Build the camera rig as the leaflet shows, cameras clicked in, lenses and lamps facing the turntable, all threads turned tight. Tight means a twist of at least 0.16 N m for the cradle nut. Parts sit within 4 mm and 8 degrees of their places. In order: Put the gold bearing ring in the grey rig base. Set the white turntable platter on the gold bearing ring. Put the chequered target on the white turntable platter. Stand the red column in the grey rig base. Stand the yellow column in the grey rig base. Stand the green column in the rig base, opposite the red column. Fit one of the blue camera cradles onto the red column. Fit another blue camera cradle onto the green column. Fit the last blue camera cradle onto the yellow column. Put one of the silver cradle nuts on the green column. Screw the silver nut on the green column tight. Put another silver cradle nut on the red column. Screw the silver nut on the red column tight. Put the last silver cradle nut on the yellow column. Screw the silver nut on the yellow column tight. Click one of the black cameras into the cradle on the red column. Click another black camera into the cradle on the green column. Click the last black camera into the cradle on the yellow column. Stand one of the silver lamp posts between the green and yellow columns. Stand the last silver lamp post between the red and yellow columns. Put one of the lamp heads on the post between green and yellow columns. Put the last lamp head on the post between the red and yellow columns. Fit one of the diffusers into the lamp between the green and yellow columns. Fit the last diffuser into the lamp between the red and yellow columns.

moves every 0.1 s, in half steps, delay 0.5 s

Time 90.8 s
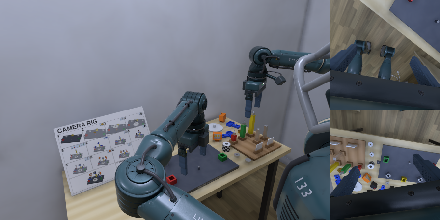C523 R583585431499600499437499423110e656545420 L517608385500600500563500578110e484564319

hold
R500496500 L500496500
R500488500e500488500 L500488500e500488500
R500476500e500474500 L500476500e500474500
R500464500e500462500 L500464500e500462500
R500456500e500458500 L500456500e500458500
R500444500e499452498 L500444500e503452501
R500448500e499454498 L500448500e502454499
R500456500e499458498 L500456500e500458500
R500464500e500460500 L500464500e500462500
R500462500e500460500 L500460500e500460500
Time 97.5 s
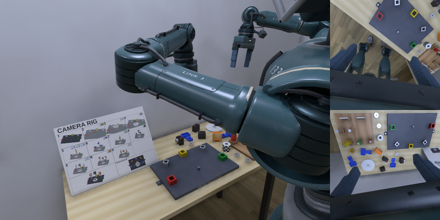C523 R584552481485598489424481438110e661517463 L514563420500600500559500581110e483519353

R447554489491496504500e458562529
R440550483492494501500e449550529
R434544479496490500500e445530529
R430540476499488498500e442518528
R432532475503488497500e435512527
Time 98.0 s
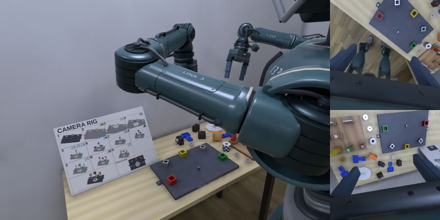C523 R578569483477595477422468446110e658537469 L514563420500600500559500581110e483519353

R436526474507486495500e436504524
R438524473510484493500e431498522
R444520477512486493500e434490518
R449516479514486492500e437484515
R456512485516486491500e442474513
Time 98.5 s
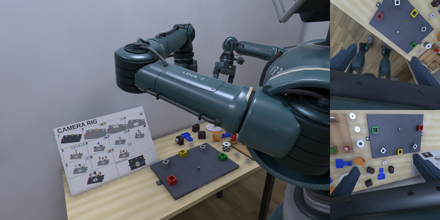C523 R561580478480594472426467441110e643545476 L513563420500600500559500581110e483519353

R462506488516488493500e447474508
R466504493516490493500e452474506
R472504497516490493500e458472503 Le500500500
R478502499515492494500e463472501
R483498501514494496500e471476500
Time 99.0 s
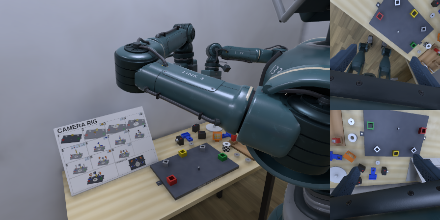C523 R547585472490597480433478430110e628544480 L513563420500600500559500581110e483519353

R487498501514494496500e478478499
R490500502509496496500e482484499
R493498503505498498500e484486498
R497500503504498498500
R500500500
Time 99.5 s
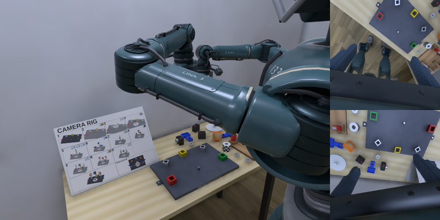C523 R539586471498600493438493422110e616537481 L513563420500600500559500581110e483519353

hold
hold
hold
B502499495
B507495484
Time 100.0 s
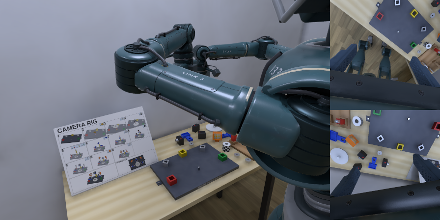C523 R538586471500600500440500420110e612532481 L513563420500600500559500581110e483519353

B514490468
B520484452
B525480440
B528477433
B530476429
B529476428
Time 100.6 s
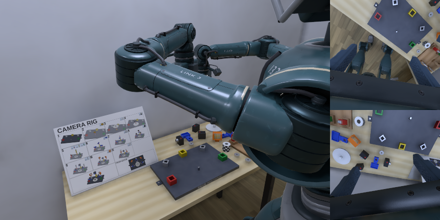C523 R542585476500600500437500422110e617532483 L516563426500600501563500578110e483519361

B527478433
B523481443
B519486455
B512491470
B506496486
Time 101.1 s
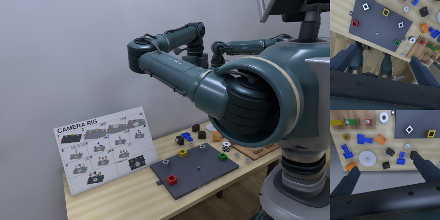C523 R570586503500600500420500440110e644532491 L533563461500600500580500561110e485519405

hold
hold
hold
hold
hold
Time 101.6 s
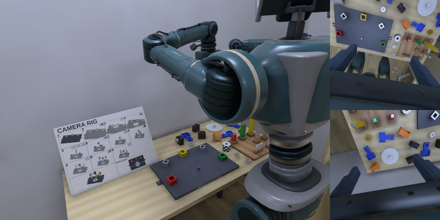C523 R590586515500600500412500452110e661532493 L547563479500600500587500548110e491519429

hold
R500500500
hold
hold
R508514503500502500460 L500484500
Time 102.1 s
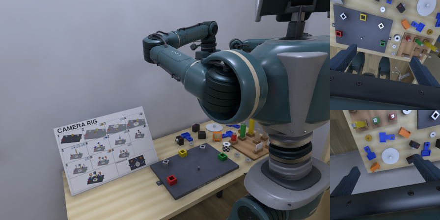C523 R590585515500600500412500452110e661532493 L547563479500600500587500549110e491519430

R518530507497508499460 L500466500
R538558512495516498460 L500440500
R552584519492522497460 L500424500
R562608521490530498461 L500430500e516452491
R562620521489538496500 L500454500e512454488
R556628519488542497500 L500478500e507470490
R546632515488542499500
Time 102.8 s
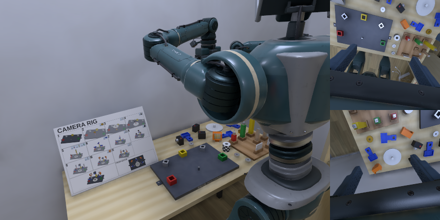C523 R594592516501600498410500457091e664535492 L547556479500600500587500549110e492516429

R533634510488540499500
R522636506489538500500
R512628503490534502500
R505614502492526501500e464550503
R500582500496516500500e467536504
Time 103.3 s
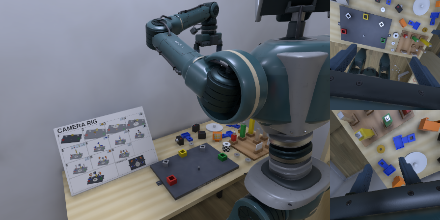C523 R607620521501599488401500485052e668543490 L547545479500600500587500549110e494508427

R500550500
R500522500
R500508500501500502500
hold
hold
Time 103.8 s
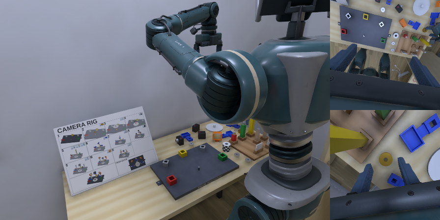C523 R612654522497598479401500516052e659559490 L547546479500600500587500549110e495508427

R498510501
R500522500502500499500
R500526500
R500520500
R500512500
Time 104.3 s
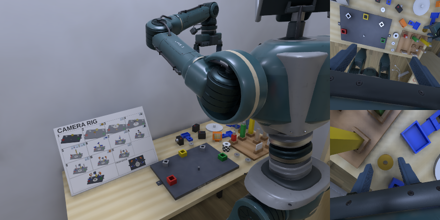C523 R612657522496598479401500517052e659561490 L547545479500600500587500549110e495508427

R500508500
R500504500
hold
hold
hold
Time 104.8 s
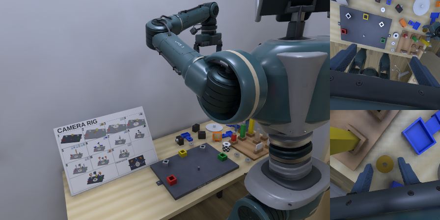C523 R612662522496598480401500517052e656564490 L547546479500600500587500549110e495508427

R500500500500500500460
R500500500500500500460
R500500500500500500460
R500500500500500500460
hold
hold
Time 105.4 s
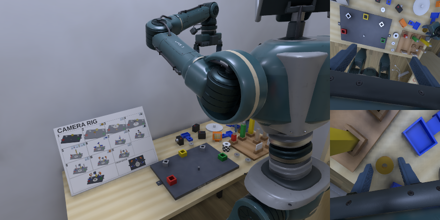C523 R612663522496598480401500517052e656564490 L547545479500600500587500549110e495508427

R500496500
R500490500
R500476500
R497458497
R481438491500504500500
R457422477500510500500
R428426460497516499500
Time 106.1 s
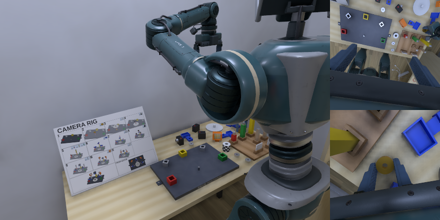C523 R612663522496598480401500517035e656564490 L547546479500600500587500549110e495508427

R403446444497520499500
R388470436500526500500e457494517
R385488433500530500500e445500518
R385500428498532501500
R387506423500532500500
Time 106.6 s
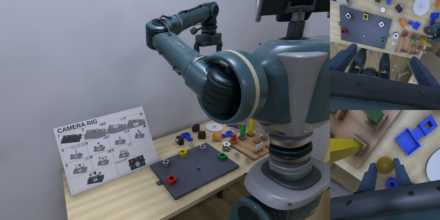C523 R608650520496598480402500520035e661558491 L547546479500600500587500549110e495508427

R393506416500534500500
R399506409501536502500
R406506402501536502500
R412506395500536500500
R421504391498536501500
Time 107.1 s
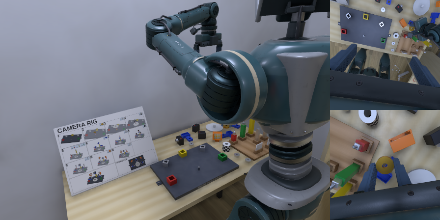C523 R580643503492598481409501542035e649557495 L547546479500600500587500549110e495508427

R430504387498534501500e425524485
R436506384500532500500
R438510381500530500500
R443516387500526500500
R448522398500522500500
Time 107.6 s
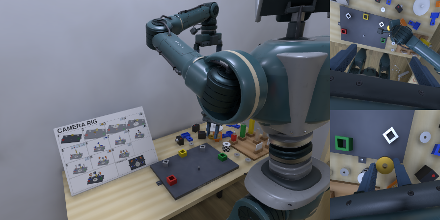C523 R553644479487598485427501568035e630563495 L547545479500600500587500549110e495508427

R460526424500514500500
R478528455
R491520480499502503500 L501500502
R498510495
R500502500500500500500
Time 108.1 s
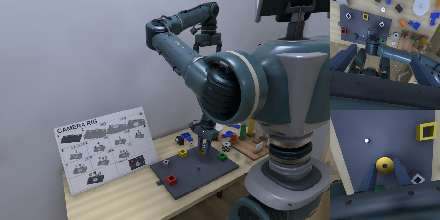C523 R535648446484598489449501586035e605574485 L547545479500600500587500549110e495508427

hold
hold
R500506500
R502512499
R501516497
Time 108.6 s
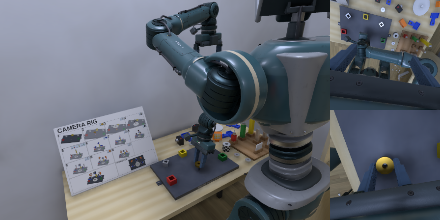C523 R531653437483598490453501588035e601577481 L547545479500600500587500549110e495508427

R500516500
R500522500
R500528500
R500520500
R500506500
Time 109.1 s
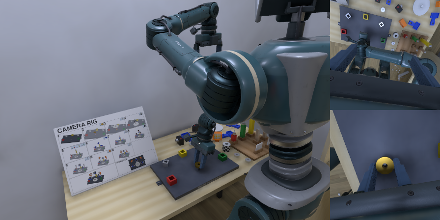C523 R531654437483598490453501588035e601578480 L547545479500600500587500549110e495508427

R500502500
hold
R500502500500500500513
hold
hold
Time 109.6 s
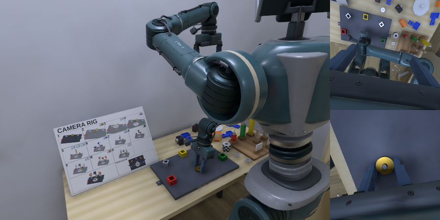C523 R531659437483598490453501588035e601580478 L547545479500600500587500549110e495508427

hold
hold
R500496500
R500490500
R500484500
R501478502
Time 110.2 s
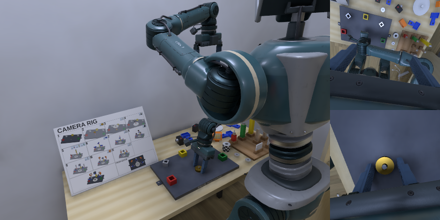C523 R531660437483598490453501588048e601581478 L547545479500600500587500549110e495508427

R504464509
R508452523
R522448554501496497500
R536454587502490495500
R547470611502488495500
R551486620502488495500
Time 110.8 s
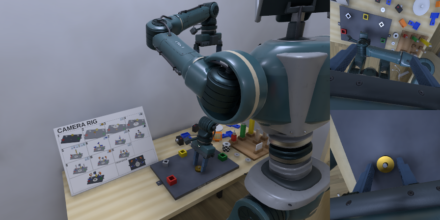C523 R531656437483598490453501588048e601579479 L547545479500600500587500549110e495508427

R552498623504486494500
R552504623506484493500
R553506625506484493500
R553506625506484493500
R553506625506484493500
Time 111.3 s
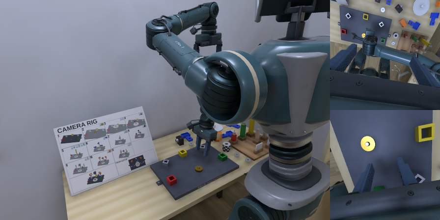C523 R538645454486599490448501586048e611570489 L547545479500600500587500549110e495508427

R551506626506484493500
R551506626506484493500
R552506623507484495500
R552508623507486495500
R550510622507486495500
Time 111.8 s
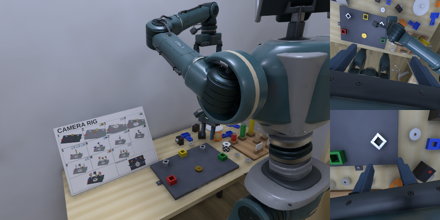C523 R553645490493599493436501577048e627562495 L547545479500600500587500549110e495508427

R545518611505488496500
R539526592505490498500
R525530561
R512526532502498499500
R502518510
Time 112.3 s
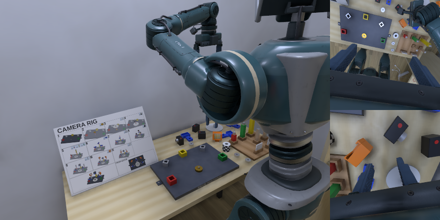C523 R566647519498600497428501569048e630561495 L547545479500600500587500549110e495508427

R501506502
hold
hold
R500516500500500500484
R500532500
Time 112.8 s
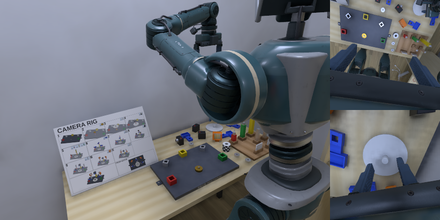C523 R574653540500600499423500564048e623565493 L547545479500600500587500549110e495508427

R499538498
R500528500
R500520500
R500510500
R500504500
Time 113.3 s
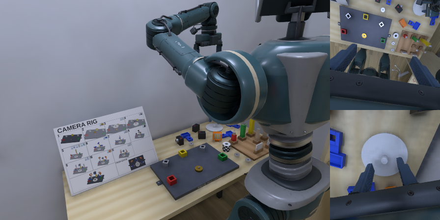C523 R575655540500600499423500564045e622566493 L547545479500600500587500549110e495508427

hold
hold
hold
R500500500502500499468
hold
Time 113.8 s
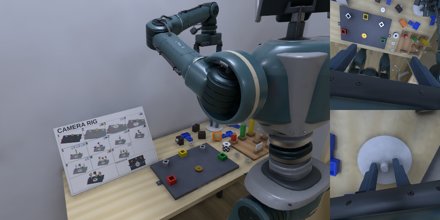C523 R574661540500600499423500564032e617570490 L547545479500600500587500549110e495508427

R500500500500500500500
hold
hold
hold
R500496500
R500490500
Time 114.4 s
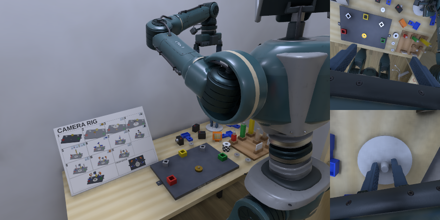C523 R575662540500600500423500564017e618570490 L547545479500600500587500549110e495508427

R499474498
R498456496
R491434480
R479420452500496500500
R464424420500492500500
R454446391498488501500e521462513
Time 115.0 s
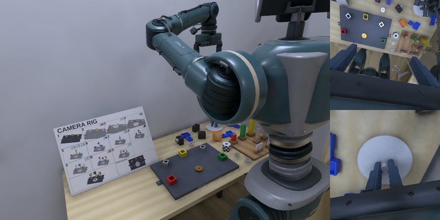C523 R575660540500600500423500564015e618570491 L547546479500600500587500549110e495508427

R449474374497486499500e501476506
R446494369497484499500
R443506366498484501500
R444508369500484500500
R444508369500484500500
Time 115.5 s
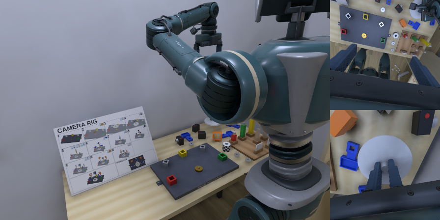C523 R568642525500600500420500560015e630557496 L547545479500600500587500549110e495508427

R444506369498484501500
R445506371498484501500
R444506369500484500500
R445508367500484500500
R444510369500484500500
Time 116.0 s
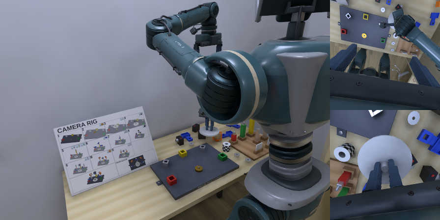C523 R555642494501600500413500549015e625557496 L547545479500600500587500549110e495508427

R448516377498486501500
R454522391500490500500
R465528415500494500500
R478528451
R490522478
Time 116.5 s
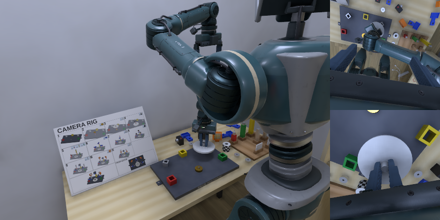C523 R540644459501600500407501536015e606563490 L547545479500600500587500549110e495508427

R498512495498500501500
R500502500
hold
hold
R503504501
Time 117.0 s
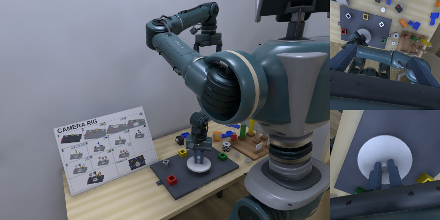C523 R531651437501600500405501530015e589570477 L547545479500600500587500549110e495508427

R503510501502498499500
R503512501
R500512500
R500512500
R500512500
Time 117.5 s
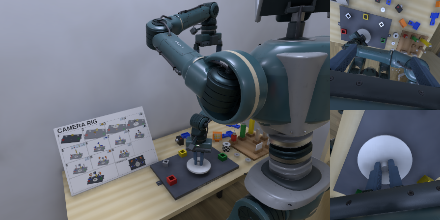C523 R531652437501600499405501530015e589571476 L547545479500600500587500549110e495508427

R500508500
hold
hold
R500504500500500500521 L500500500500500500460
L500500500500500500460
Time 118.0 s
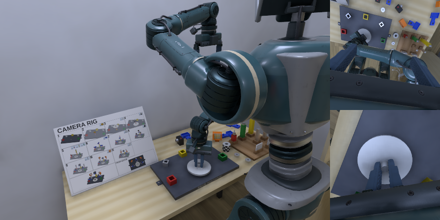C523 R531655437501600500404501529015e589572476 L547545479500600500587500549110e495508427

L500500500500500500460
L500500500500500500460
L500500500500500500465
hold
hold
hold
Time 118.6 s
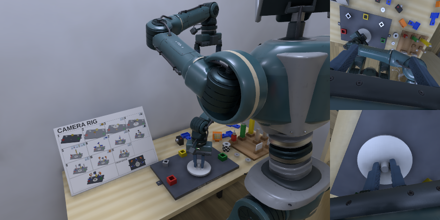C523 R531655437501600500404501529025e589573475 L547545479500600500587500549100e495508427

R500500500
R500494500
R500486500
R500474500
R503466501
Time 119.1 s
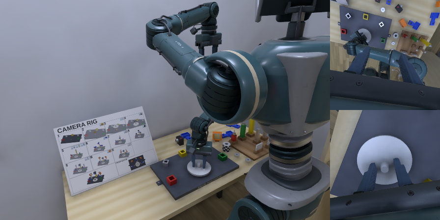C523 R531655437501600500404501529036e589573475 L547545479500600500587500549056e495508427

R516456512498498501500
R534448528496494502500
R562444551494486501500
R585444568492480501500
R599450576487476501500
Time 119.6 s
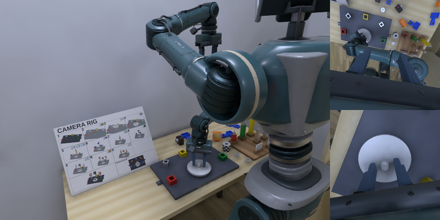C523 R531653437501600500404501529036e589572476 L547545479500600500587500549056e495508427

R602456577487474501500
R603460579487472499500
R603460579485472500500
R604460581484470498500 L506510499501502502500
R606458582484468498500 L515526500503508501500
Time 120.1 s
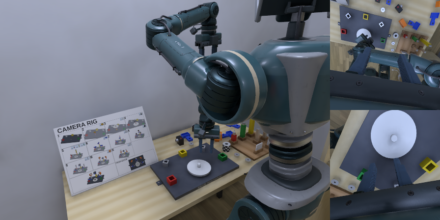C523 R545638449499600495402500518036e609560492 L547545479500600500587500549056e495508427

R605458580485468496500 L528554499503516501500
R605460578485470496500e594462480 L539578498503522501500
R606460582485470496500 L552598499505530502500
R607460584487470495500 L559608500507538501500
R609464583489472494500 L561616499507544501500
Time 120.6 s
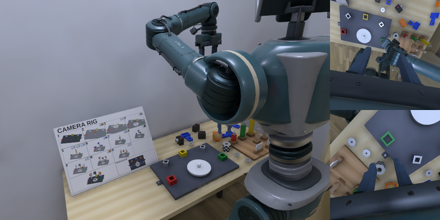C523 R570628468500599483400500495036e638550497 L547546479500600501588500548056e495508428

R605474580489474494500 L558618498507546501500e526550524
R593500572490478493500 L552618499509546500500
R577524560493482494500 L548620499509548500500
R547536538 L538624501508548499500
R521534517 L530626500510548498500
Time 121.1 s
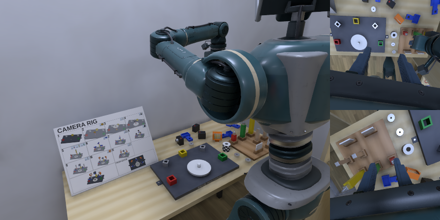C523 R600616491509595471406499466036e667541490 L560570479499600505597500523056e499521435

R504522505 L522628501509548496500e513568505
L515626500507546497500e508568499
L509628500507542497500e509570496
L504628500507540497500e510568493
R500500500 L501616502505532498500
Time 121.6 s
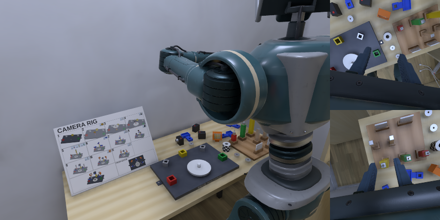C523 R619617505516593466412498453036e671542488 L571599479501599512599500484056e504534439

L500600500503524497500
L502570499503514497500
L500542500
L500518500
L500506500
